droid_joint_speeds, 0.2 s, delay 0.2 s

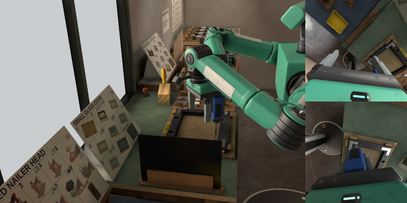R joints 107 -6 -90 94 -74 87 -12, 414 181 211, 1 -1 -100, 93 37 1, 42. L joints 118 74 -91 111 -72 111 -105, 462 422 308, -1 0 -100, 56 -83 0, 110. Torso joints 572. Base. Camera 342 1461 821, 25 -88 -41, -97 -25 -6

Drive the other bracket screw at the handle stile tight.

[0.04, 0.52, 0.05, 0.57, 0.06, 0.03, 0.21, 0.71, 0.00, 0.00, 0.00, 0.00, 0.00, 0.00, 0.00, 0.00, 0.000, 0.000, 0.000, 0.00]
